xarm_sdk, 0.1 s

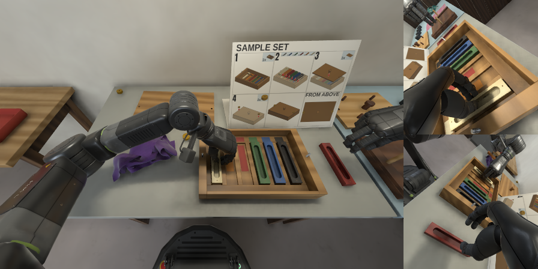R 384 -453 111, 1 0 -100, -2 100 0, 34, tips 15 22 125, 24 71 125, 6 72 126, -10 40 66, -22 39 59. L 385 -62 32, 0 2 -100, 7 100 2, 3, tips 15 -37 125, 24 -56 125, 6 -54 125, -10 -43 56, -22 -42 51. Base. Head 0 43. Camera 161 -3 467, 60 0 -80, 0 -100 0
right.set_servo_cartesian([383.5, -452.5, 111.0, -179.9, 0.3, -178.8])
right.set_gripper_position(302)
right.move_thumb(15.1, 22.4, 124.5)
right.move_index(24.3, 71.0, 125.2)
right.move_middle(6.5, 72.0, 125.7)
right.move_ring(-9.7, 40.2, 65.7)
right.move_little(-21.6, 39.1, 59.2)
left.set_servo_cartesian([384.7, -61.7, 32.3, 179.0, -0.2, 175.8])
left.set_gripper_position(26)
left.move_thumb(14.5, -37.2, 124.6)
left.move_index(23.6, -55.8, 125.1)
left.move_middle(6.3, -54.4, 125.1)
left.move_ring(-10.0, -42.5, 56.0)
left.move_little(-21.8, -41.5, 50.6)
base.move(0.0, 0.0, 0.0)
head.move(-0.1, 43.1)

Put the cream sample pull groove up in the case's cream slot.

right.set_servo_cartesian([383.5, -452.3, 111.2, -179.9, 0.4, -178.8])
right.set_gripper_position(303)
right.move_thumb(15.2, 22.2, 124.5)
right.move_index(24.3, 70.5, 125.3)
right.move_middle(6.4, 72.4, 125.6)
right.move_ring(-9.7, 40.1, 65.3)
right.move_little(-21.3, 39.1, 58.5)
left.set_servo_cartesian([384.6, -61.6, 32.5, 178.9, -0.3, 175.8])
left.set_gripper_position(39)
left.move_thumb(14.5, -36.2, 124.5)
left.move_index(23.5, -56.8, 125.1)
left.move_middle(6.2, -55.9, 125.1)
left.move_ring(-10.1, -42.7, 55.8)
left.move_little(-21.4, -41.6, 50.6)
base.move(0.1, 0.0, 0.0)
head.move(-0.2, 43.1)
